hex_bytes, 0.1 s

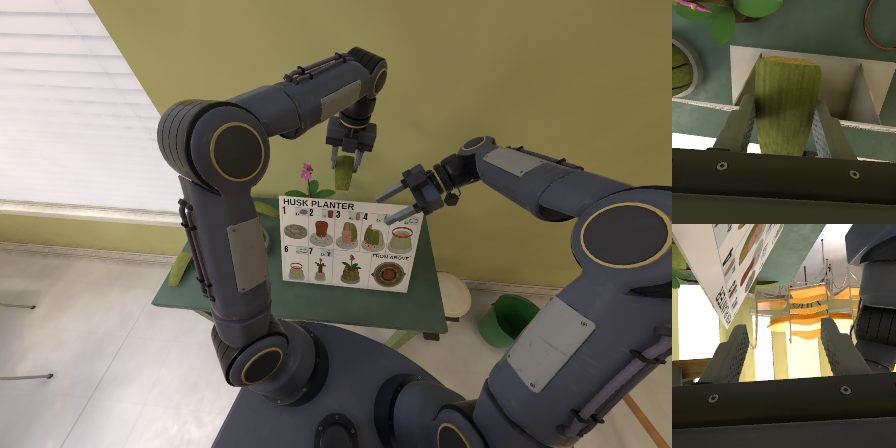R 122 419 366, -81 57 -14, 17 0 -99, 63. L 23 384 489, -13 99 6, 99 13 -11, 48. Base. Camera 737, 0 80 61, 100 0 0

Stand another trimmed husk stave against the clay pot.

8008008008008008006D67E37FC804800800800A83800800800
